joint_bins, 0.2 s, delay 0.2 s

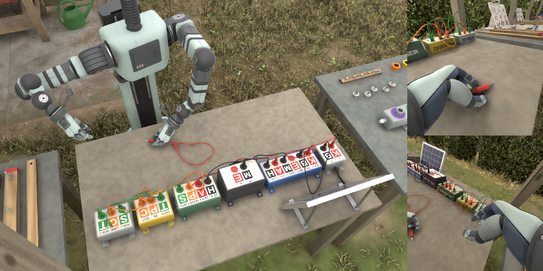R joints 136 109 87 127 84 -19 -46, 349 -368 255, 6 52 -85, 99 -11 0, 14, tips 13 21 104, 13 58 105, 5 36 62, -9 33 56. L joints 104 -9 17 105 -40 17 -20, 348 -122 12, -45 -54 -71, -77 64 0, 18, tips 12 -18 104, 13 -60 105, 5 -37 62, -8 -34 56. Torso joints 712. Base. Camera 1195 -384 1238, -49 32 -81, 54 84 0

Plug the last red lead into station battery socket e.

128 128 128 128 128 128 128 46 128 128 128 128 128 128 128 128 128 128 128 128 127 128 128 127 128 128 128 56 128 128 128 128 128 128 128 128 128 128 128 128 128 128 128 128
